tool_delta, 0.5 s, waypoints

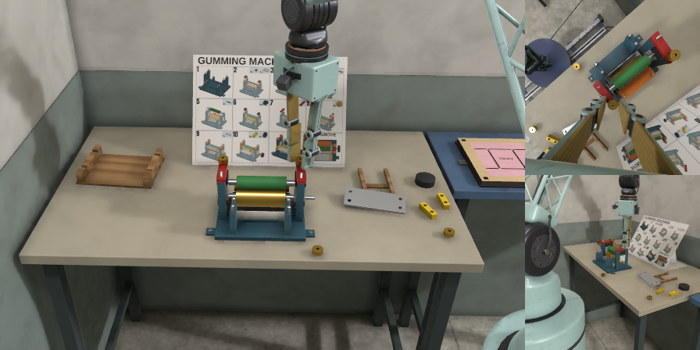R 94 649 1081, 0 100 0, -66 0 75, 33. Base. Camera 1627, 0 55 84, 100 -1 0

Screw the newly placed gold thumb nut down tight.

R500500500500500409500 B500500500
